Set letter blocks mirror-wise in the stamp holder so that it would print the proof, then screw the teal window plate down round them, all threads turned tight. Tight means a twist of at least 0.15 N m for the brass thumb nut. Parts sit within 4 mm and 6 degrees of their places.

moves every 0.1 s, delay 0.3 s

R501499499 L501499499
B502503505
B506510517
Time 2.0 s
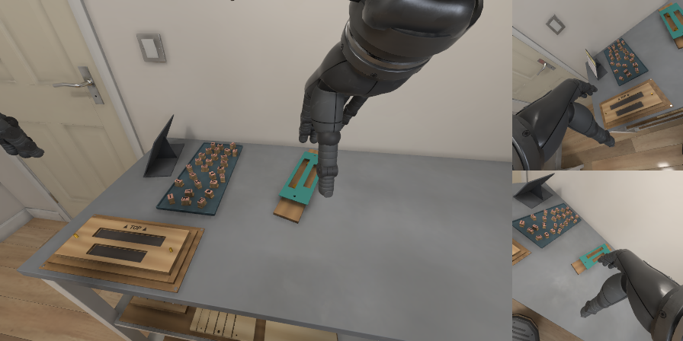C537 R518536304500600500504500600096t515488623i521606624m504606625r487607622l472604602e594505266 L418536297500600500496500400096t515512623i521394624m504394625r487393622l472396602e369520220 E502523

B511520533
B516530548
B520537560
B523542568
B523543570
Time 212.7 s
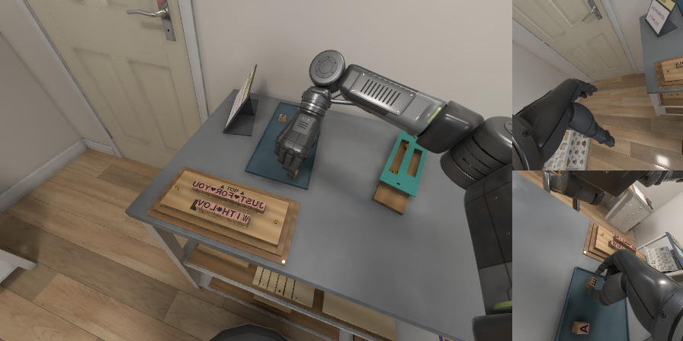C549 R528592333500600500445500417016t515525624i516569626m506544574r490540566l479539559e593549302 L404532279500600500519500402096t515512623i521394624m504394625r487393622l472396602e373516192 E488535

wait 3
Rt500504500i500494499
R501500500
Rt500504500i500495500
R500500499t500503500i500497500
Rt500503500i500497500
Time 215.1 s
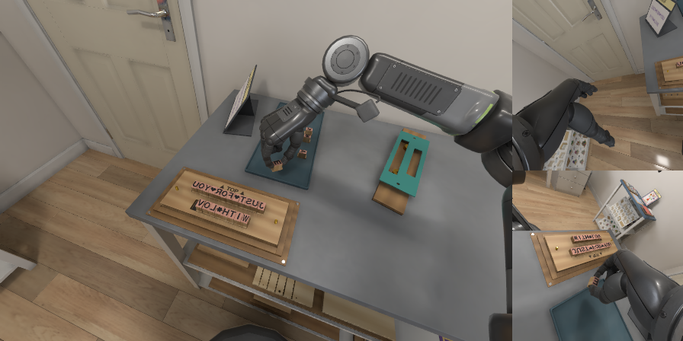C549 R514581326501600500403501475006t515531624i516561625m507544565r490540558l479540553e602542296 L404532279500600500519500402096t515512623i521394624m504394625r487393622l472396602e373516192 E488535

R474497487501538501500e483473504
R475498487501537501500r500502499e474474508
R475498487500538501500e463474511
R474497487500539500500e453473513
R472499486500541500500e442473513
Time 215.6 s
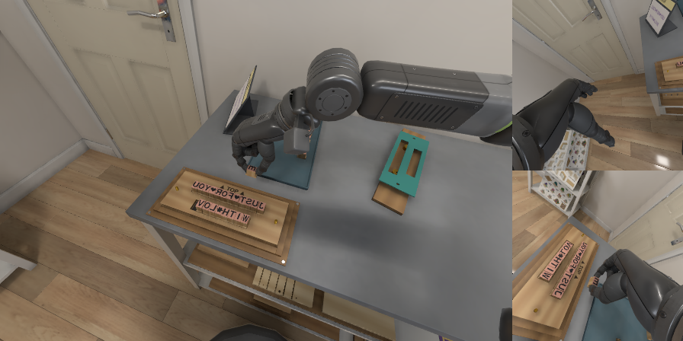C549 R500579320501600500410500544007t515531624i516561625m507545562r490542557l478541551e599530296 L404532279500600500519500402096t515512623i521394624m504394625r487393622l472396602e373516192 E488535

R472501487500542501500e433474509
R471501487500543501500e427478505
R472501486500542500500e425483500
R474504486500539500500e431489496
R478505489501535500500
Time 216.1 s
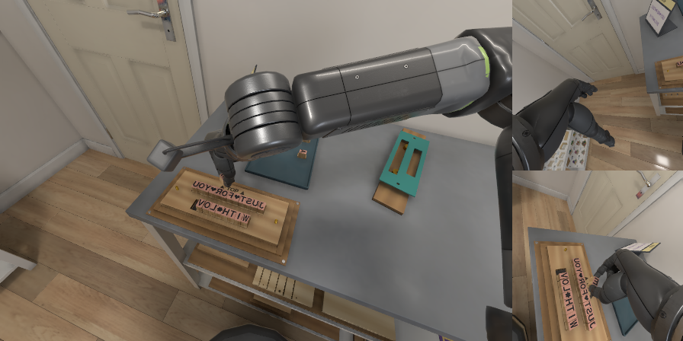C549 R486579314500600500460500592007t515531624i516561625m507545562r490543556l478542551e574517302 L404532279500600500519500402096t515512623i521394624m504394625r487393622l472396602e373516192 E488535

R483508491500528500500
R488511493500520500500
R494515496500511500500
R498514498
R501508499
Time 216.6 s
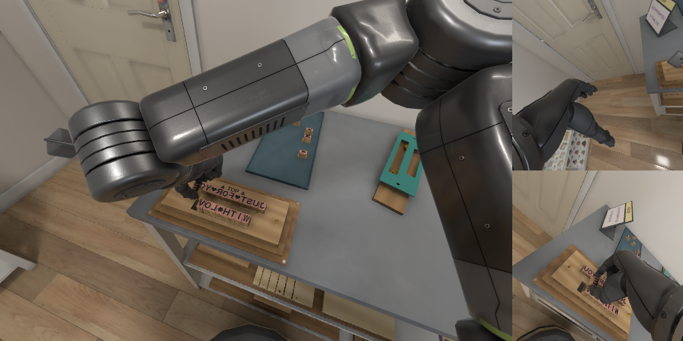C549 R473582308500600500524500597007t515531624i516561625m507545562r490543556l478542551e541512301 L404532279500600500519500402096t515512623i521394624m504394625r487393622l472396602e374516193 E488535

hold
R501499499
hold
hold
hold
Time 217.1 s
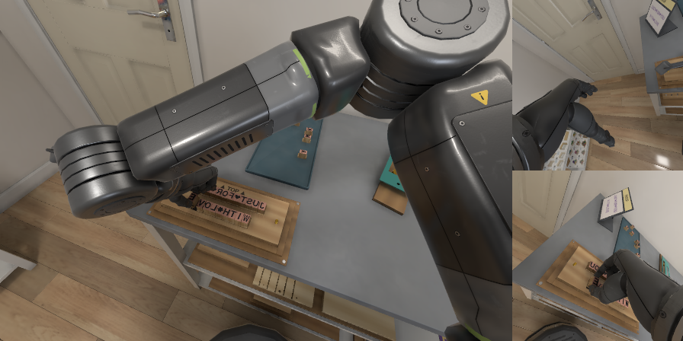C549 R471587307501600500534500594007t515531624i516561625m507545562r490543556l478542551e536515301 L404532279500600500519500402096t515512623i521394624m504394625r487393622l472396602e374516192 E488535

hold
R503501499500501500500
R504503499500502500500
R504504499
R503503499
R502503499
R502504499
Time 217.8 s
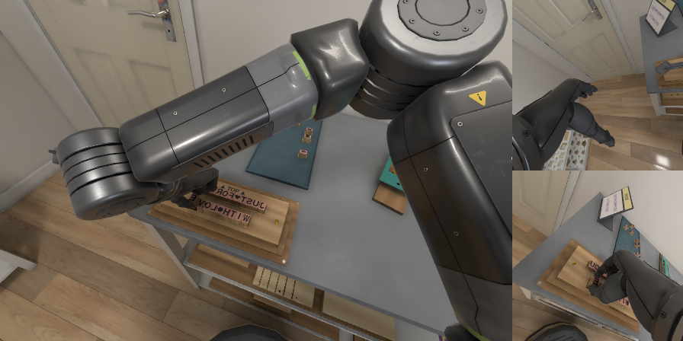C549 R471588307501600500534500594007t515531624i516561625m507545562r490543556l478542551e536516301 L404532279500600500519500402096t515512623i521394624m504394625r487393622l472396602e374516192 E488535

R501504499
R501503499
hold
R501500499
hold
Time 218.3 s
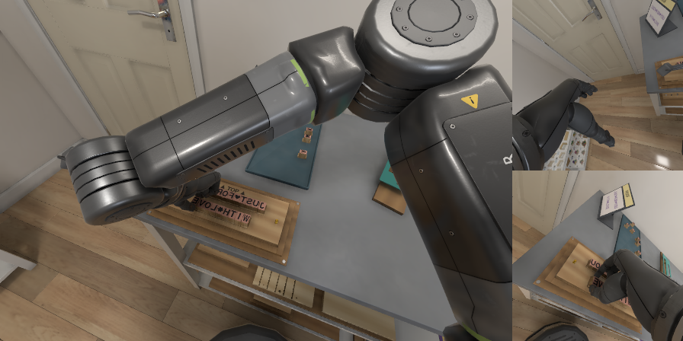C549 R472590307501600500535500594007t515531624i516561625m507545562r490543556l478542551e536517302 L404532279500600500519500402096t515512623i521394624m504394625r487393622l472396602e374516192 E488535

hold
Ri502489497
R501500499t501505499i501495499
Rt500499500i500500499
Ri500501500
Rt500498500i500501500
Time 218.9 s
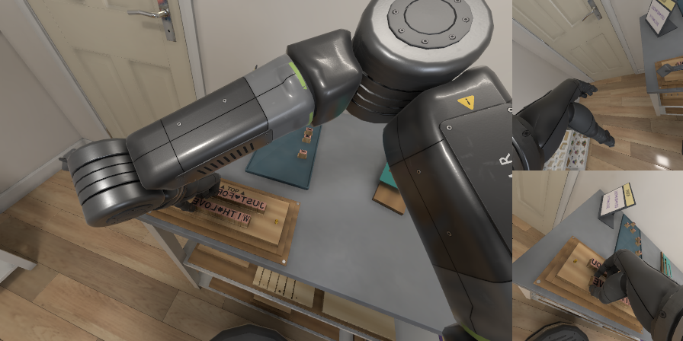C549 R472591307501600500535500594007t515531624i516561625m507545562r490543556l478542551e535517302 L404532279500600500519500402096t515512623i521394624m504394625r487393622l472396602e374516192 E488535

R501498500t500498500i500502500
R501490499t500497500i500503500
R503481500
R511479502500498500500t500498500i500503500m500499505r500498504l500499501e515486497
R518483504500495500500t500498500m500498507r500499503l501498505
R515490504i499502500m500499508r500498507l500499504
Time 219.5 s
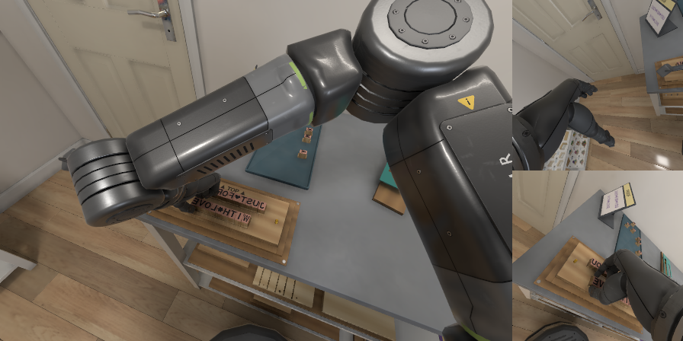C549 R472591307501600500535500594011t515528624i516564625m507545562r490543556l478542551e536517301 L404532279500600500519500402096t515512623i521394624m504394625r487393622l472396602e374516192 E488535

Rm500500503r500500504l500499503
Rm500500502r500500504l500500502
R500499499m500500502r500500502
Rr500500502l501500502
R514496503500497500500t500493500i500506500m499500502
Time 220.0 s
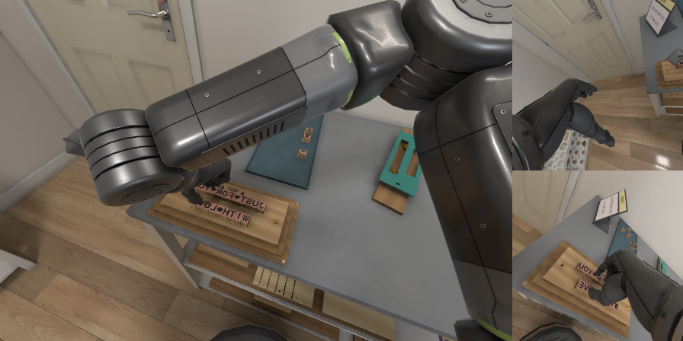C549 R477583309500600500531500595015t515525624i515568625m507543570r490541561l478540555e543513301 L404532279500600500519500402096t515512623i521394624m504394625r487393622l472396602e373516192 E488535

R534492509500491501500t500488500i500512500m499500502r500499501l500500502
R552490515500487501500t500483500i500516500m500500502r500499501
R560492517500485500500t500482500i500517500r500499501e576502496
R562493517500484500500t500482500i500518500e582506488
R561494517500484500500t500485500i500513500e583513481
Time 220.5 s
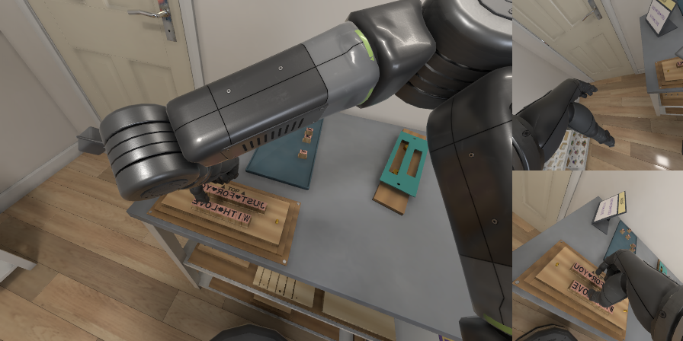C549 R483582310501600500525500597024t515519624i515574625m506543573r490541565l479539558e552512302 L404532279500600500519500402096t515512623i521394624m504394625r487393622l472396602e374516192 E488535

R562495517500484500500i500509500e584522473
R563496518500484500500e580528465
R563497518500484500500l501499501e575531457
R562497518501484500500
R562498518500484499500
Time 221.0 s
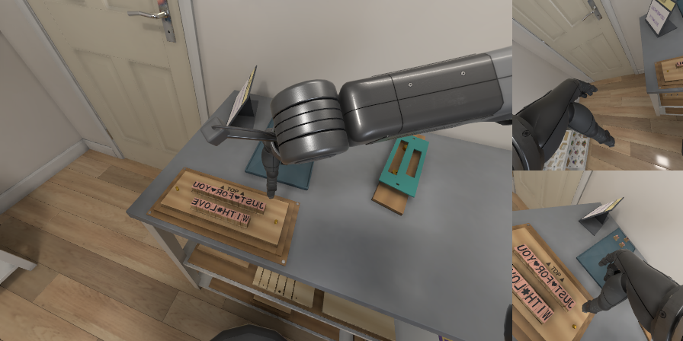C549 R514579319500600500497500600062t515494624i515599625m507543574r490540566l478540559e593518294 L404532279500600500519500402096t515512623i521394624m504394625r487393622l472396602e373516192 E488535

R562498518500484499500
R563499518500483500500
R562500518501483500500
R562500518501483499500
R562500518500484499500
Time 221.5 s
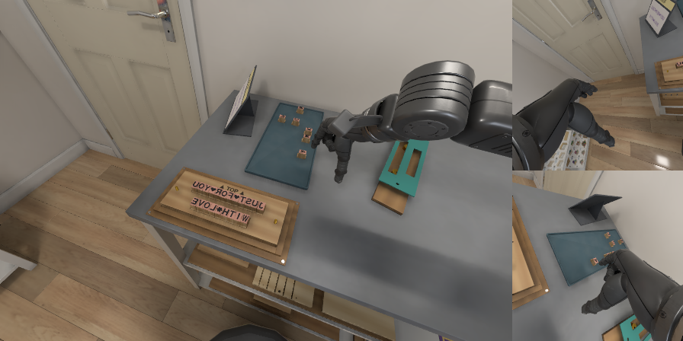C549 R546578329500600500469500595064t515493624i515601625m507543574r490540566l479539560e624536270 L404532279500600500519500402096t515512623i521394624m504394625r487393622l472396602e373516193 E488535

R561501518500484500500
R561502518500483500500
R560503517501484499500
R558504517501484499500
R550506515501486499500
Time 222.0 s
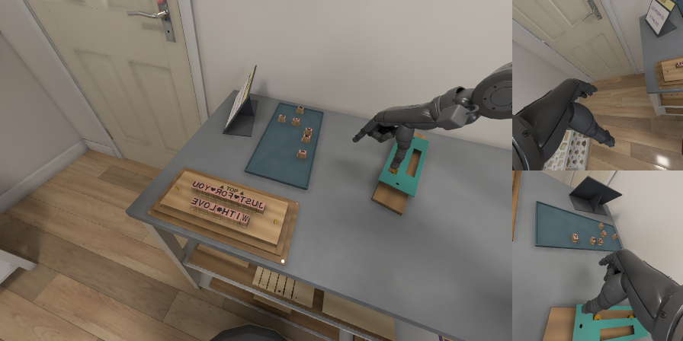C549 R578579338499600500443500582064t515493624i515601625m507543574r490540566l479539560e633547255 L404532279500600500519500402096t515512623i521394624m504394625r487393622l472396602e373516193 E488535

R541507512500489499500e496493512
R530509508500492499500e497494510
R517512505500495499500e498497506
R507512502e500501503
hold
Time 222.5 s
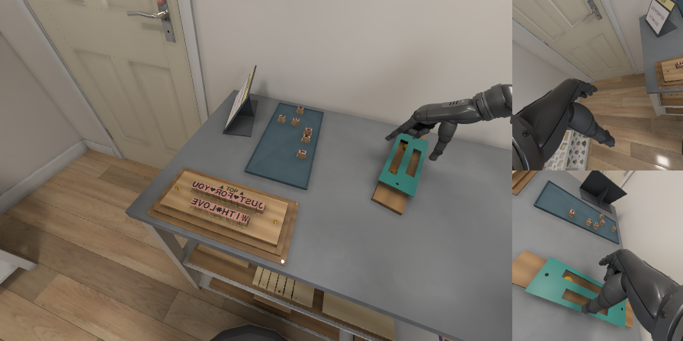C549 R605582346499600500424499565064t515493624i515601625m507543574r490540566l479539560e632547257 L404532279500600500519500402096t515512623i521394624m504394625r487393622l472396602e372516192 E488535

R500499499
hold
R500499499
hold
hold
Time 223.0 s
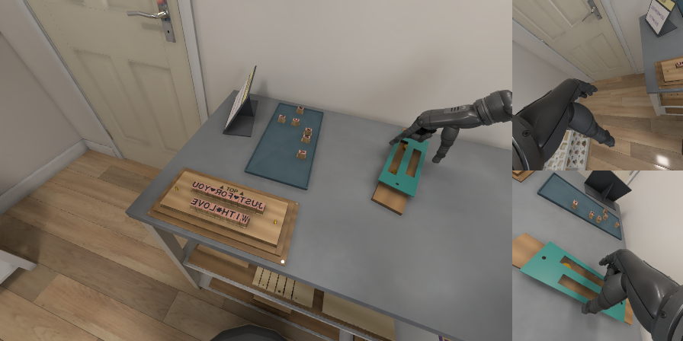C549 R610586348500600500421500562064t515493624i515601625m507543574r490540566l479539560e631546259 L404532279500600500519500402096t515512623i521394624m504394625r487393622l472396602e373516192 E488535

hold
hold
R499498499
R498498499
R498498499
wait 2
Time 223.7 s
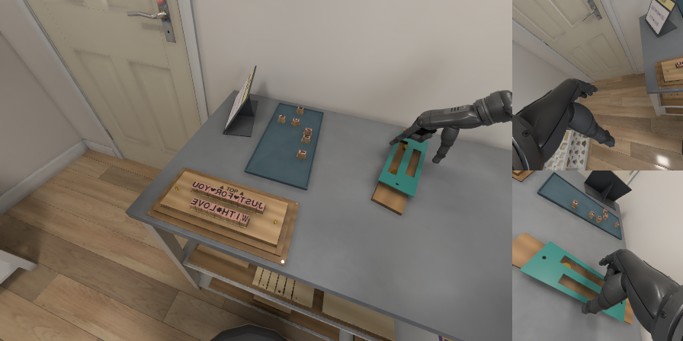C549 R610586348500600500421500562064t515493624i515601625m507543574r490540566l479539560e631546259 L404532279500600500519500402096t515512623i521394624m504394625r487393622l472396602e372516193 E488535

R499503500
R499507501
R499512500500499500500
R499515500
R500514499
R500510499
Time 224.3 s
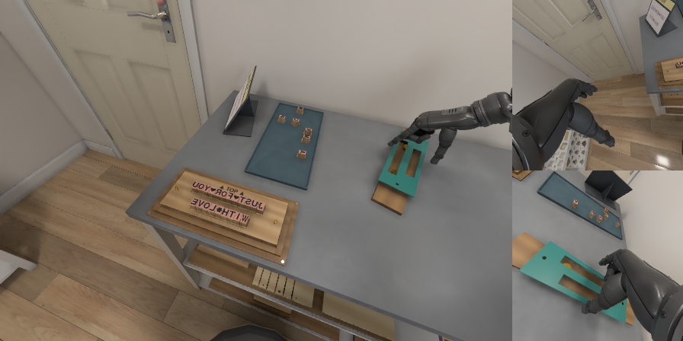C549 R610588348500600500421500562064t515493624i515601625m507543574r490540566l479539560e631546259 L404532279500600500519500402096t515512623i521394624m504394625r487393622l472396602e373516193 E488535

R500505499
R499502499
hold
hold
R500499500
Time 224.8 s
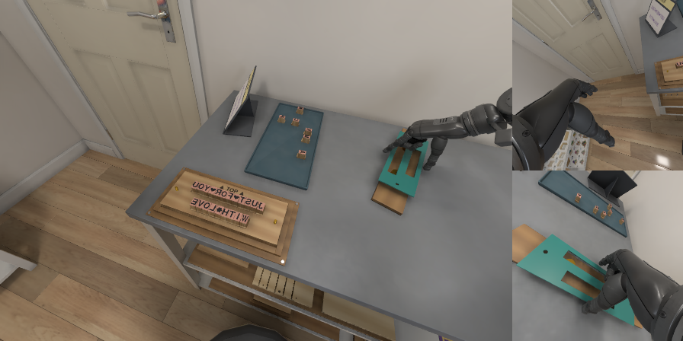C549 R610594348500600500421500561064t515493624i515601625m507543574r490540566l479539560e631547259 L404532279500600500519500402096t515512623i521394624m504394625r487393622l472396602e372516193 E488535

hold
hold
Rt500506500i500496500
Ri500490500
Rt500505500i500491500
Rt500503501i500500501
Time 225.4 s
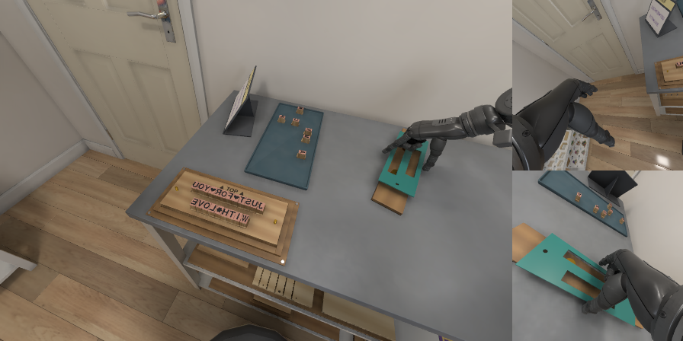C549 R610595348500600500421500561064t515493624i515601625m507543574r490540566l479539560e631548259 L404532279500600500519500402096t515512623i521394624m504394625r487393622l472396602e372516193 E488535

Rt501512502i501495502m500500498r500501498l500501498
Rt501520501i501485501m500500497r500500497l501500497
Rt501521501i501480501m500500497r500500497l501500497
Rt500519500m500500497r500500497l501500497
R499494499t500519500i501480501m500500497r500500497
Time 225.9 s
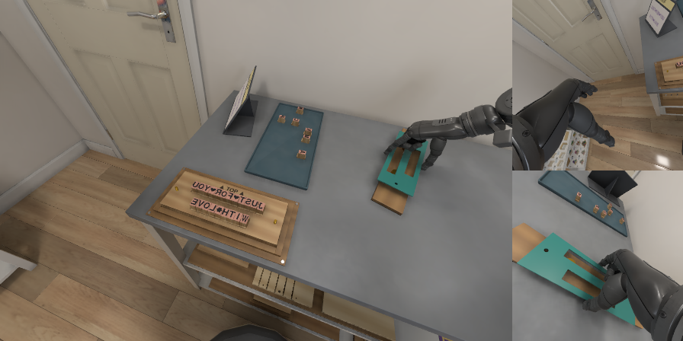C549 R610595348500600500421500561055t515499625i515595626m507543574r490540566l479539559e631548259 L404532279500600500519500402096t515512623i521394624m504394625r487393622l472396602e372516193 E488535

R499485499m500500497r500500497l500500498
R496478498501501500500m500500497r500500497l500500498
R491477496500503500500
R481479492500506500500m500500497r500501497l500501498
R468483488500509500500
